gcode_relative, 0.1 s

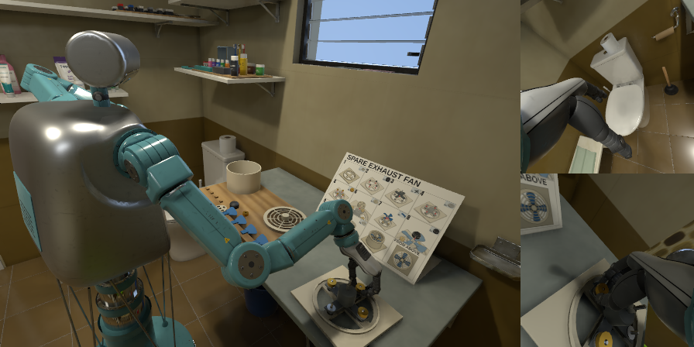R 403 -639 48, 1 0 -100, -7 -100 0, 16, tips 15 31 124, 24 62 125, 6 61 125. L 365 446 157, 0 0 -100, -91 -42 0, 96, tips 15 12 123, 21 -106 124, 4 -106 125. Base. Camera -194 -767 627, 69 59 -42, 66 -75 4

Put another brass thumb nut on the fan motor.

T1 G91 G1 X0.0 Y0.0 Z0.0 A0.0 B-0.2 C-9.4 S1.2
T1 M100 (thumb) -1.0 -3.4 2.0
T1 M100 (index) 0.3 1.4 0.5
